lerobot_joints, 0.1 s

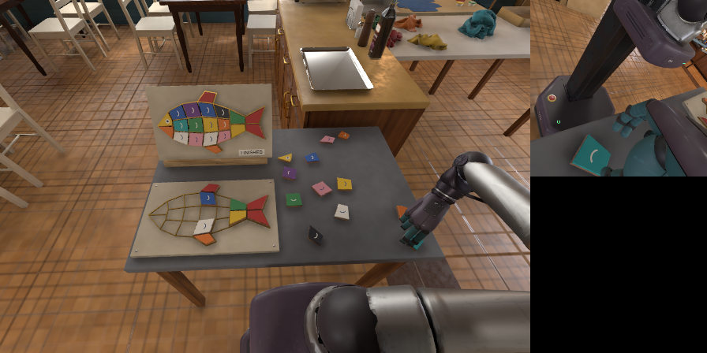R joints 93 70 72 90 -45 101 -139, 293 -303 50, 1 0 -100, -62 78 -1, 49, tips 15 15 124, 24 79 126, 6 79 125, -9 41 66, -21 39 59. Torso joints 625. Base. Head -3 52. Camera 16 147 704, 62 -3 -79, -5 -100 0
{"j1.pos": 93.2, "j2.pos": 70.0, "j3.pos": 72.2, "j4.pos": 90.4, "j5.pos": -44.7, "j6.pos": 100.6, "j7.pos": -139.1, "grip.pos": 51, "thumb_x.pos": 14.7, "thumb_y.pos": 14.8, "thumb_z.pos": 124.4, "index_x.pos": 23.8, "index_y.pos": 79.2, "index_z.pos": 125.6, "middle_x.pos": 5.8, "middle_y.pos": 78.7, "middle_z.pos": 125.2, "ring_x.pos": -9.5, "ring_y.pos": 40.5, "ring_z.pos": 66.0, "little_x.pos": -21.0, "little_y.pos": 39.0, "little_z.pos": 59.5, "t1.pos": 624.8, "forward.pos": 0.0, "left.pos": 0.0, "turn_left.pos": 0.0, "pan.pos": -2.8, "tilt.pos": 51.7}

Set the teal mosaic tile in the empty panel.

{"j1.pos": 93.2, "j2.pos": 71.5, "j3.pos": 70.7, "j4.pos": 87.6, "j5.pos": -46.1, "j6.pos": 100.8, "j7.pos": -140.6, "grip.pos": 51, "thumb_x.pos": 14.7, "thumb_y.pos": 14.7, "thumb_z.pos": 124.4, "index_x.pos": 23.7, "index_y.pos": 79.4, "index_z.pos": 125.6, "middle_x.pos": 5.8, "middle_y.pos": 78.7, "middle_z.pos": 125.2, "ring_x.pos": -9.5, "ring_y.pos": 40.5, "ring_z.pos": 66.0, "little_x.pos": -20.7, "little_y.pos": 39.0, "little_z.pos": 59.6, "t1.pos": 624.5, "forward.pos": 0.0, "left.pos": -0.1, "turn_left.pos": 0.0, "pan.pos": -3.0, "tilt.pos": 51.7}
